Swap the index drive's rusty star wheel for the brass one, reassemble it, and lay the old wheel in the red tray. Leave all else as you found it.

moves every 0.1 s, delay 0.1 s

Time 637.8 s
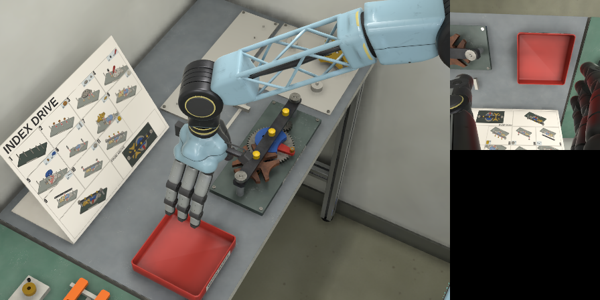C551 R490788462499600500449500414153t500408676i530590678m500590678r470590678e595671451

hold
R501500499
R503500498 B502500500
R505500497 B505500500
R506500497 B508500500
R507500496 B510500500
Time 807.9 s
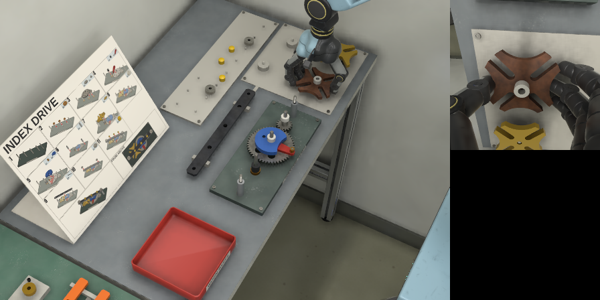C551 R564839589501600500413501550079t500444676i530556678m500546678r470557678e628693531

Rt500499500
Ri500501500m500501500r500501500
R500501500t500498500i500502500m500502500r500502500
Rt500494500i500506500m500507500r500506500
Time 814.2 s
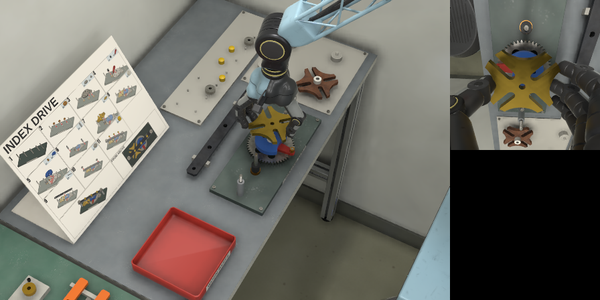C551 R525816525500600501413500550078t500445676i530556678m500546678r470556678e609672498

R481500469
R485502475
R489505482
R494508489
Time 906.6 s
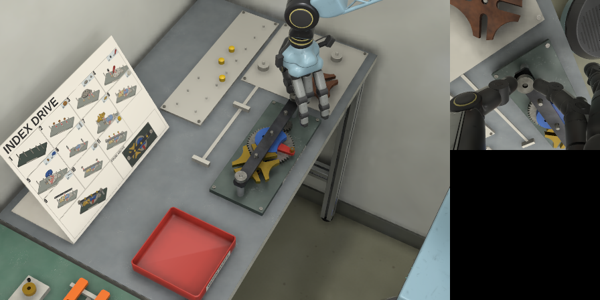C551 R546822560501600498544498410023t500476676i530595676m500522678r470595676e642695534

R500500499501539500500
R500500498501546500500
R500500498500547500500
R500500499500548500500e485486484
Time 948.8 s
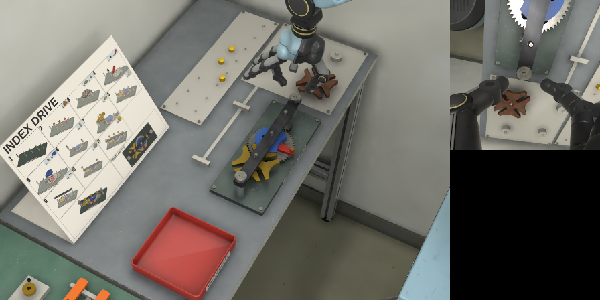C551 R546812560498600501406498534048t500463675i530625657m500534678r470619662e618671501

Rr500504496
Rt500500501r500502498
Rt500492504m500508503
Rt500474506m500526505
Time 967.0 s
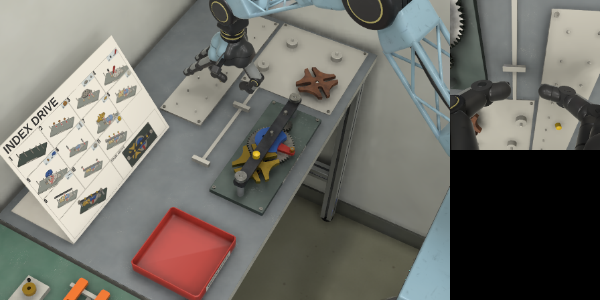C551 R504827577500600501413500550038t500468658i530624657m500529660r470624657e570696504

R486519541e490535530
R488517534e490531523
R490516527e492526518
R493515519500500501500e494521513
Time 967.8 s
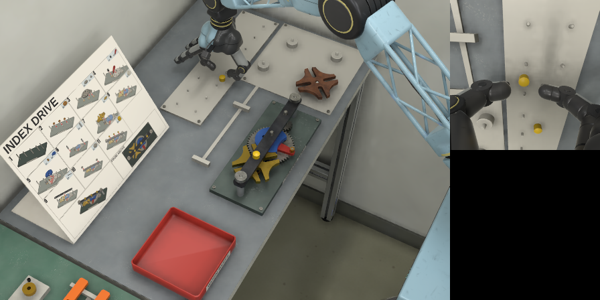C551 R497837595499600500413499550038t500468658i530624657m500529660r470624657e565714517

hold
R499509501t500503500m500496500
R499517501t500505500m500495500
R499519501m500495500
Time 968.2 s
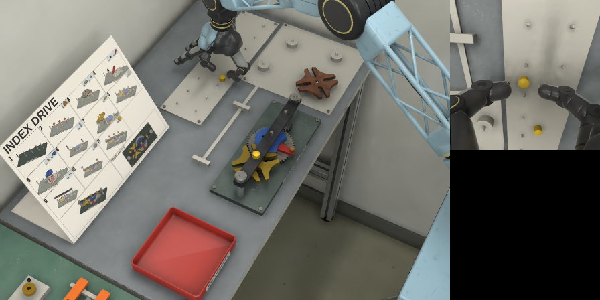C551 R497839595499600500413499550035t500469658i530624657m500528660r470624657e565714518

R500514500t500504500m500495500
R500506499t500503500m500495500
R500502499t500503500m500495500
R500500500t500503500m500495500
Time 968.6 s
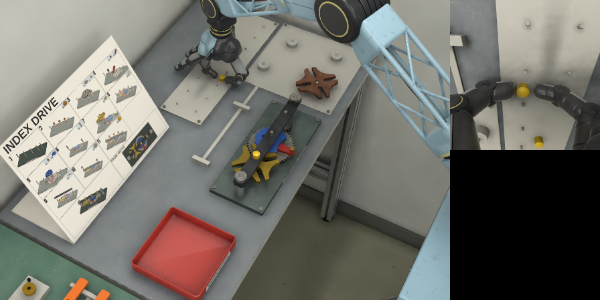C551 R497844595499600500413499550024t500474658i530624657m500521660r470624657e563718519

Rt500504500m500495500
Rt500504500m500495500
Rt500504500m500495500
Rt500500499m500499499
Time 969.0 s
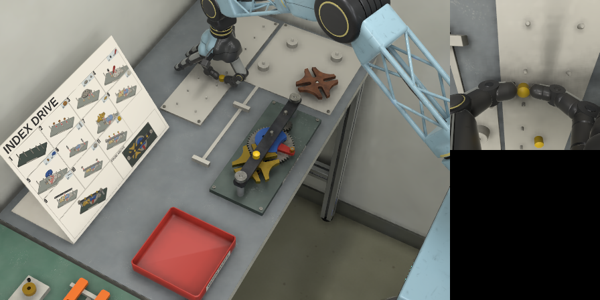C551 R497844595499600500413499550015t500478659i530624657m500516661r470624657e564718519

Rt500502498i500498502m500495497r500498502
Rt500505496i500494505m500490494r500494505
Rt500508496i500493506m500487493r500493506
Rt500506497i500492506m500490495r500492506
Rt500504499i500492506m500493498r500492506
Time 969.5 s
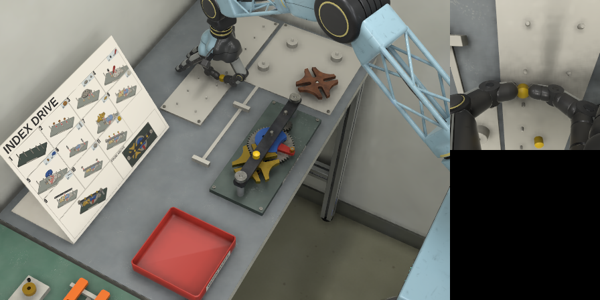C551 R497844595499600500413499550013t500478657i530620661m500514659r470620661e564718519

Rt500503499i500492506m500495498r500492506
Ri500492505r500492505
Ri500492505r500492505
R500498500i500492505r500492505
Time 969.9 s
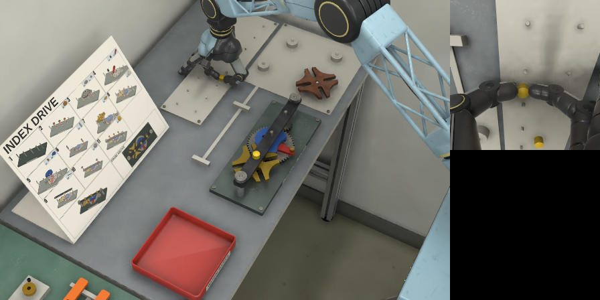C551 R497844595499600500413499550013t500478657i530610668m500514660r470610668e564718519

R500492500t500504499i500492505m500493497r500492505
R501485498t500505498i500493504m500492496r500492505
R504475492t500503499m500494497r500493504
R508468484
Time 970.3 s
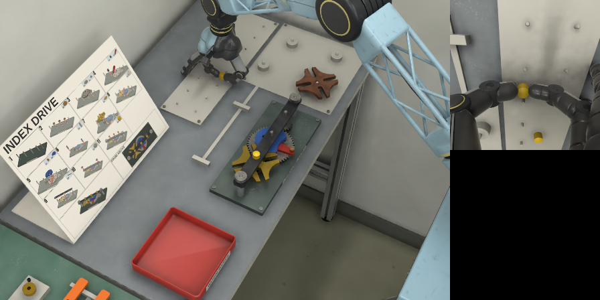C551 R497841595499600500413499550013t500478658i530601674m500514660r470601674e564716518

R515470470i500498501r500498501
R521476456t500504498i500498501
R525480449i500498501r500499500
R526482448m500493496
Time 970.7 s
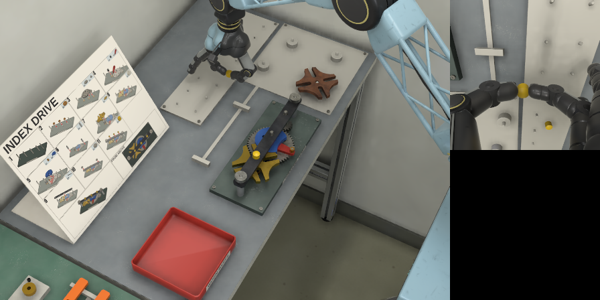C551 R503829583498600501413498550013t500478658i530599675m500514660r470597676e570699508

R526484447t500505498m500491495r500499500
R526486447t500506498i500499500m500490495r500499500
R526489448t500507497m500489494
R525493450i500499500m500488494r500499500
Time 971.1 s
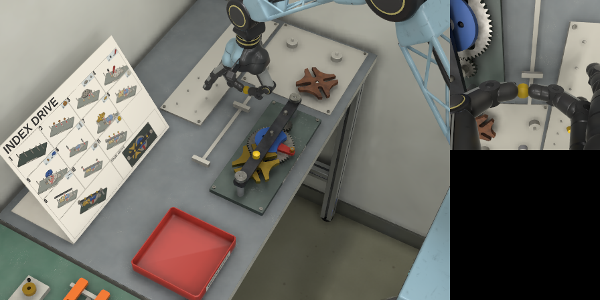C551 R516821557498600501413498550012t500479658i530597676m500514660r470595676e582679490

R522496454t500508496i500498501m500487493
R519499460m500486493
R516502467
R513504474t500507497i500499500m500488494
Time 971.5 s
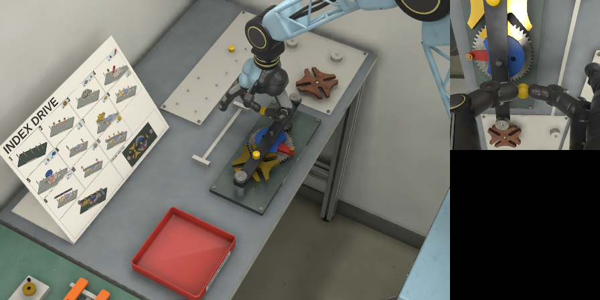C551 R525820537498600501413498550012t500479657i530595676m500514660r470594676e589671479

R509508483t500506498m500490495
R505510490t500504499i500499500m500494497r500499501
R502507496
hold
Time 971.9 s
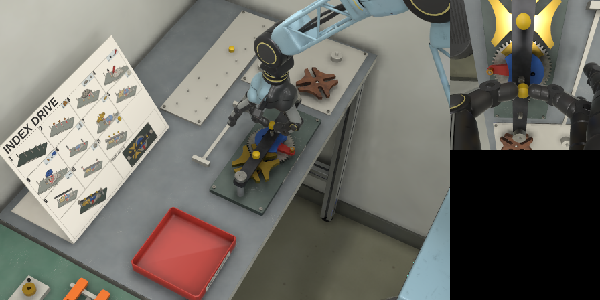C551 R528823531499600501413498550012t500479658i530594676m500514660r470594676e590670478

Rr500501500
R500500500
hold
R500501499
R500503498
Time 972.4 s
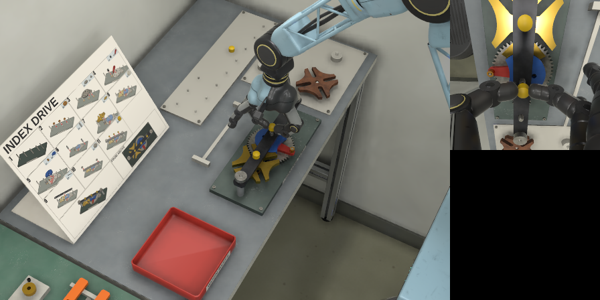C551 R529824531499600500413499550013t500478658i530594677m500514660r470595677e589670478

R500505498
R500505499
R500505500
R500505500
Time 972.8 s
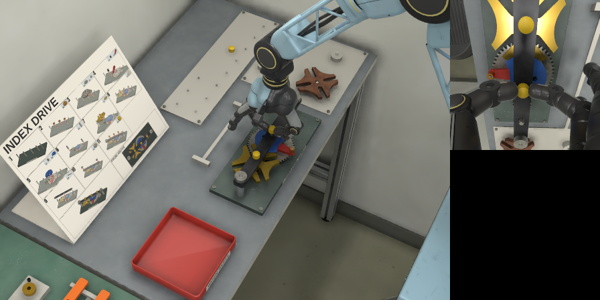C551 R528825530499600500413499550013t500478658i530594677m500514660r470595677e589671479

R500505500
R500505500
hold
R500501500
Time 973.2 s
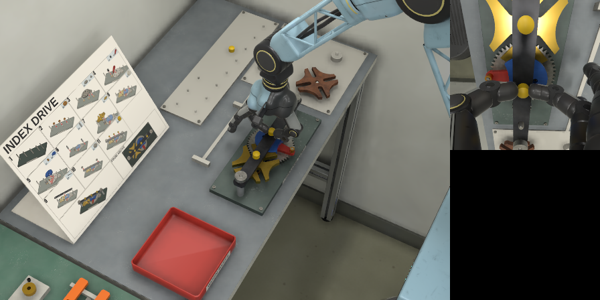C551 R528828530499600500413499550013t500478658i530594677m500514660r470595677e587672480

Rt500505498i500501500m500492496
Rt500504498m500493497
Rt500505498m500491496
R500503500t500506497m500490495
R500505500t500507497m500489494
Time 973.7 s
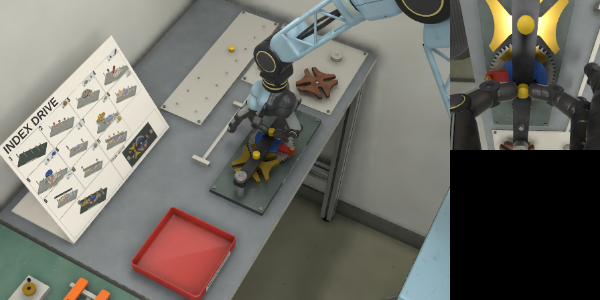C551 R528828530499600500413499550013t500479658i530595676m500514660r470595677e587672480

R500505500t500508497m500488494
R501506500m500487494
hold
hold
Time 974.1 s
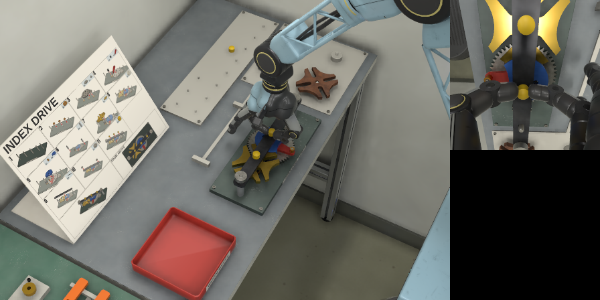C551 R529829530499600501413499550011t500479657i530595676m500514659r470595677e587672480

R500502501t500506498m500490496
R500500501t500502500m500496499
R500500500t500500499m500499500
Rt500500499m500501500
Rt500499499
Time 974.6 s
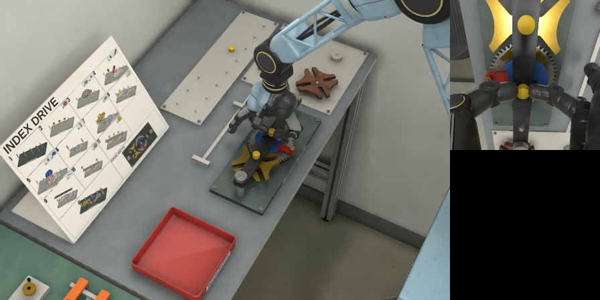C551 R529828530499600500413499550015t500478657i530595676m500516659r470595677e587672480

Rm500501500
Rt500497500m500502500
R500498501t500492502i500510495m500509500r500510495
R499489504t500488501i500517491m500515500r500517491
R498479510t500491501i500519489m500512500r500517490
R494476524t500496500i500516489r500513491
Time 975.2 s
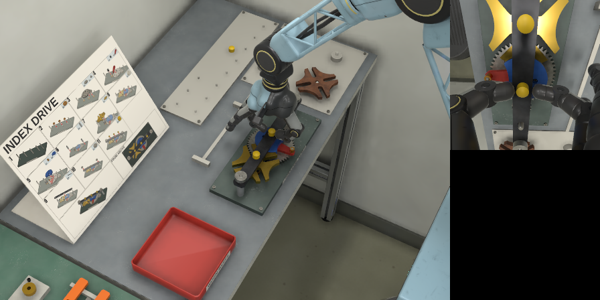C551 R528827531499600500413499550029t500471658i530603672m500523659r470604672e588671479

R490480540t500500501i500512491r500507495
R487487552i500510492m500500501r500508494
R486493557
R485498559t500501500i500503497r500505496
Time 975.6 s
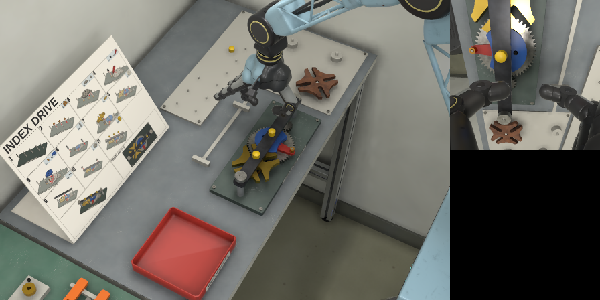C551 R524818546499600500413499550040t500467658i530621660m500530660r470615665e588673484

R485504559r500505496
R486510558i500501499r500505495
R486514558i500504497r500505495
R486516557r500505496
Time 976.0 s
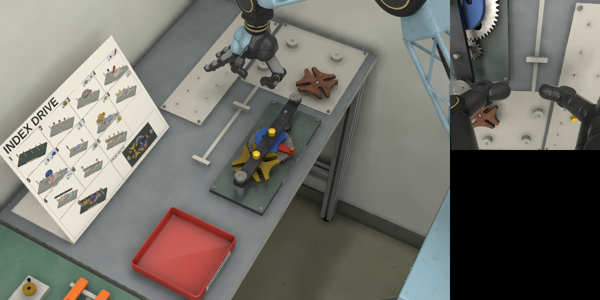C551 R517820575499600500413500550039t500468658i530622660m500530660r470620661e579689504

R485518556i500502498
R486518556
R486518555
R487516551
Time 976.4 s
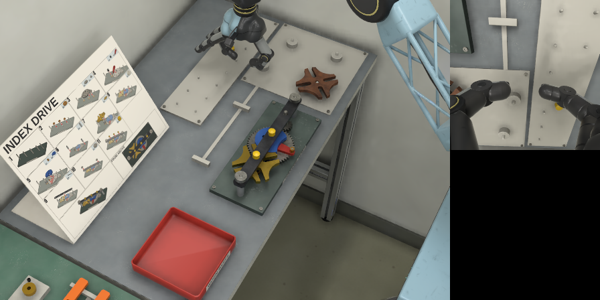C551 R512826597500600499413500550038t500468658i530625657m500530660r470624657e574703516

R488515545
R490513538
R491512531
R493512524
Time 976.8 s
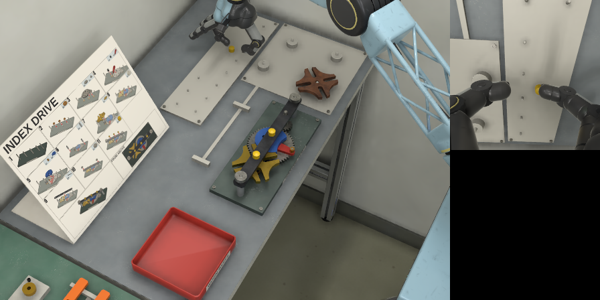C551 R507833617499600499413500550038t500468658i530625657m500530660r470625656e571723529

R495511516
R497507508
hold
hold
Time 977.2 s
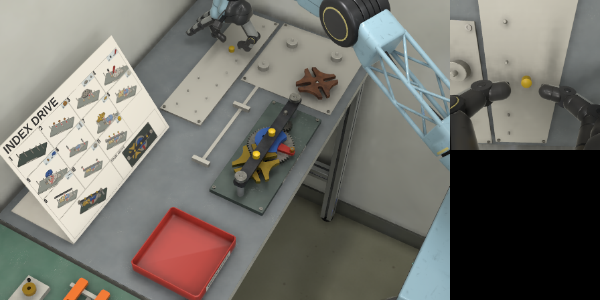C551 R505837625499600500413499550038t500468658i530625657m500530660r470625656e569735534

hold
R499509502t500502500m500498500
R498517504t500505500m500495500
R498520503m500495500
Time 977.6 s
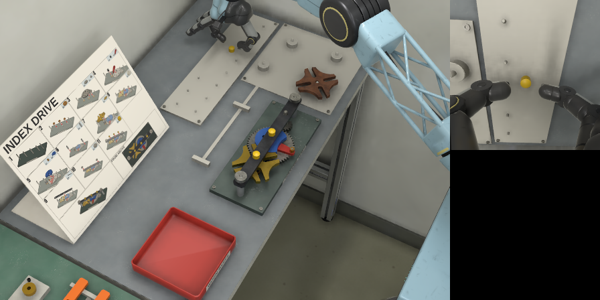C551 R505840625499600500413499550037t500469658i530625657m500529660r470625656e569737535

R499515501t500504500m500495500
R500507500t500503500m500495500
R500502500t500503500m500495500
Rt500503500m500495500
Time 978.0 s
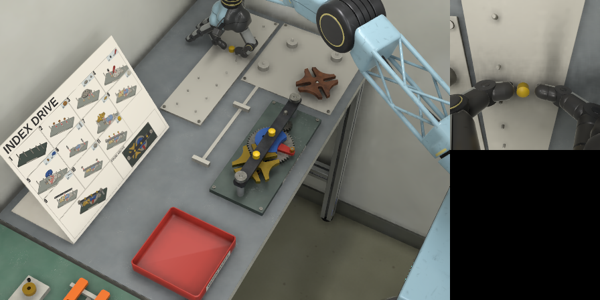C551 R504845626499600500413499550027t500473658i530625657m500523660r470625656e568740535

Rt500503500m500495500
Rt500504500m500495500
Rt500504500m500495500
Rt500504500m500495500
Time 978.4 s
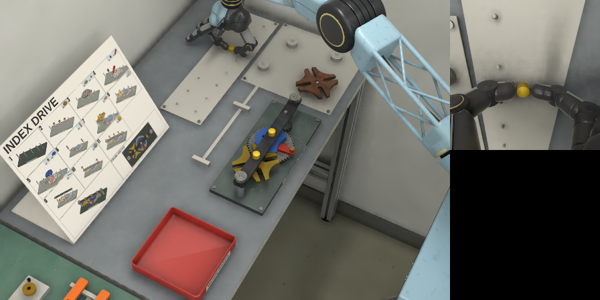C551 R504845626499600500413499550018t500476658i530625657m500517660r470625656e568740535

Rt500500499m500498499r500499501
Rt500503498i500495504m500493496r500495504
Rt500506496i500493506m500489493r500493506
Rt500507496i500493506m500488493r500493506
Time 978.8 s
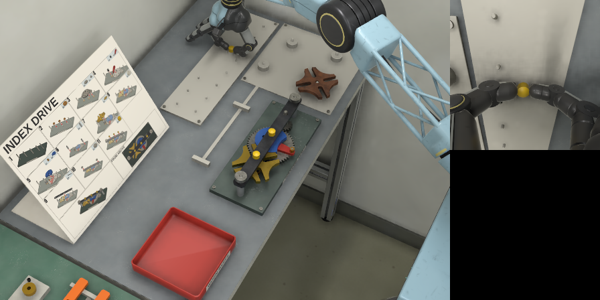C551 R504845626499600501413499550014t500478657i530624658m500515660r470624658e568740535

Rt500508497i500492506m500487494r500492506
Ri500492506r500492506
Ri500492506r500492506
Ri500492505r500492505
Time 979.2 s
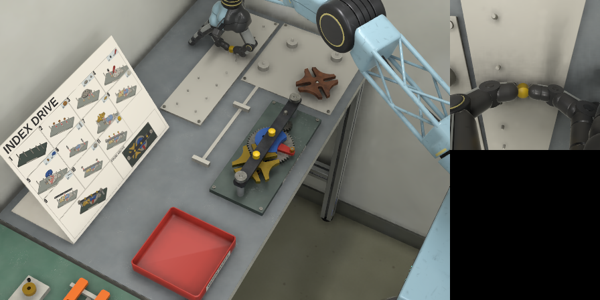C551 R504845626499600500413499550012t500479657i530614665m500514659r470614665e568740535

Ri500492505r500492505
Ri500492505r500492505
R500500500i500492505r500492505
R501494500
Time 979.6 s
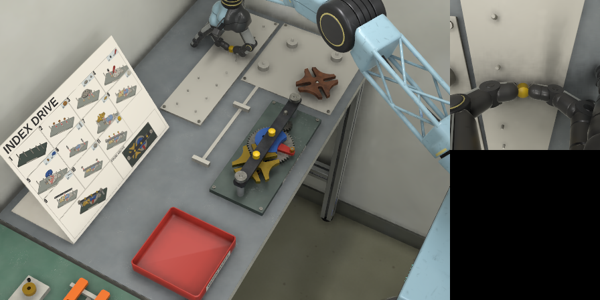C551 R504845626498600501413498550012t500479657i530607670m500514660r470607670e568739535

R502486498
R504475492
R507468484
R512473473
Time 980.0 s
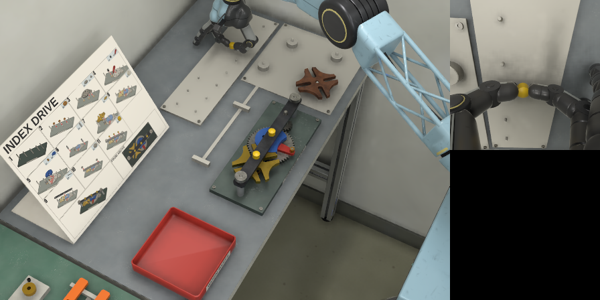C551 R505839625498600501413498550012t500479657i530601674m500514660r470601674e569734534

R516482464
R518486458
R521486454
R523486450
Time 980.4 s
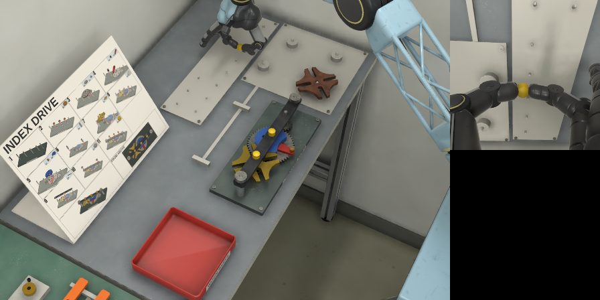C551 R512829608498600501413498550012t500479657i530600674m500514660r470600674e575707520

R523486447
R523486446
R524487446
R524489446
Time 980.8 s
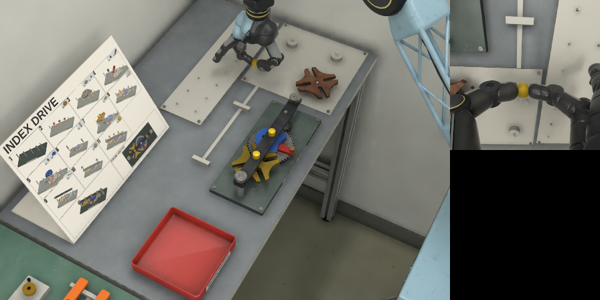C551 R521824587498600501413498550012t500479657i530600674m500514660r470600674e581692509

R523492447
R522495450
R520498456
R517500462
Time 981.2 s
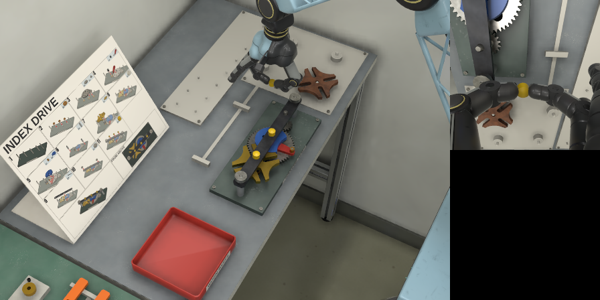C551 R531820564498600501413498550012t500479657i530600674m500514660r470600674e589677494

R514502469
R510505476
R506509485
R503509492
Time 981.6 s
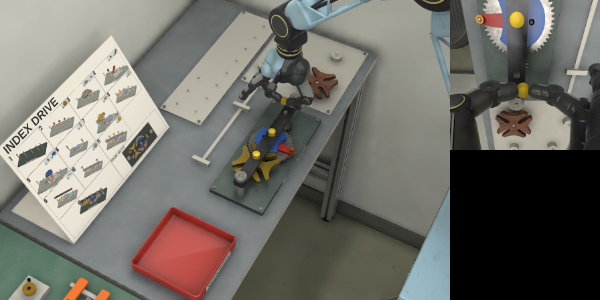C551 R538821550498600501413498550012t500479657i530600674m500514660r470600674e593672487

R502505497
hold
hold
hold
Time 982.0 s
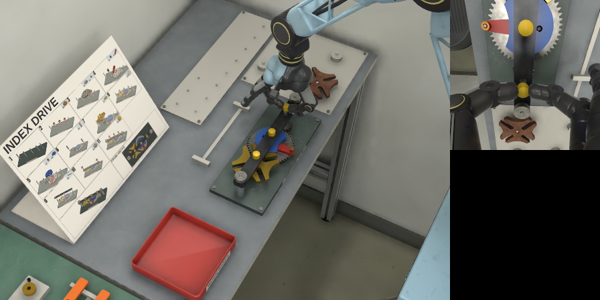C551 R539824548499600501413499550012t500479657i530600674m500514660r470600674e593672487

R500501500
R499502499
R499503499
R500504499
R500505500
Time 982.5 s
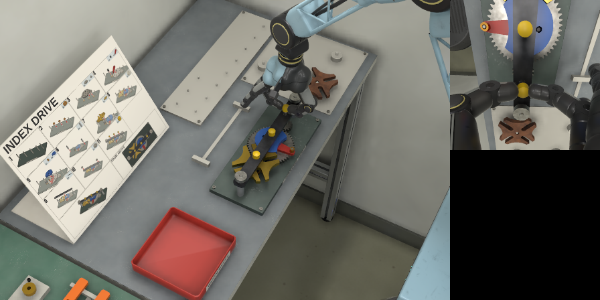C551 R538825548499600500413499550012t500479657i530600674m500514660r470600674e593672487

R500505500
R500505500
R501505500
R500504500
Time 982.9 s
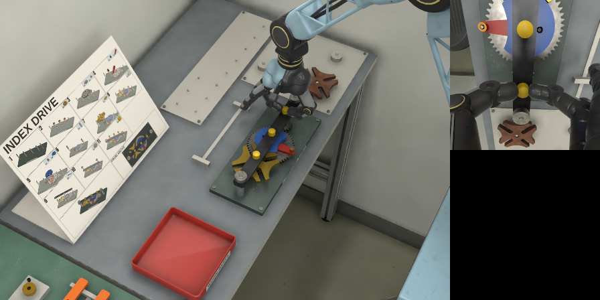C551 R538827548499600501413499550012t500479657i530600674m500514660r470600674e592673488

R500502500
hold
Ri500499500m500487492r500499500
hold
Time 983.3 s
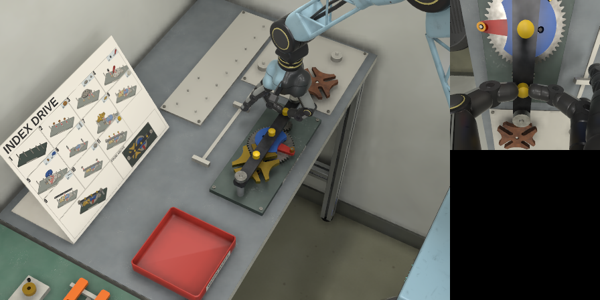C551 R538828548499600500413499550012t500479657i530600674m500514660r470600674e591673489

R500501500
R500503500t500507498i500497501r500497501
R500505500
R500505500i500496501r500496501
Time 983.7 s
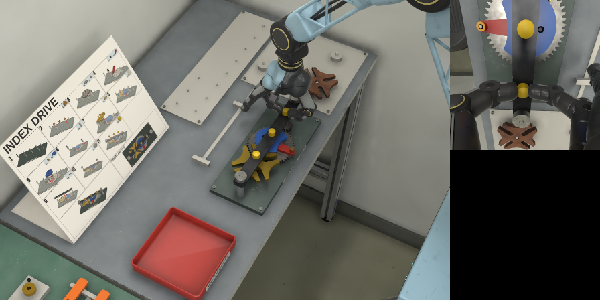C551 R538828548499600501413499550012t500479657i530597675m500514659r470598675e591674489

R500505500
R500505500
hold
hold
R500502500t500504499m500492497
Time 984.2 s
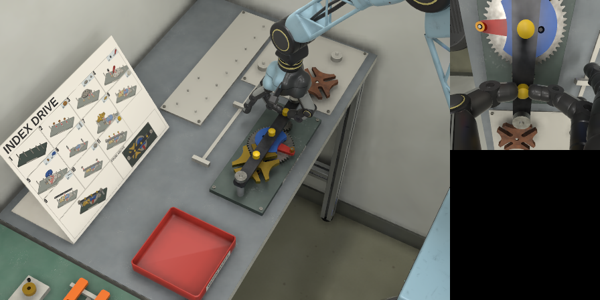C551 R538829548499600501413499550012t500479657i530594676m500514658r470594676e591674489

R500500500t500501500m500498500
R500500500t500499500m500500499
Rm500500499
Rt500499499m500500499
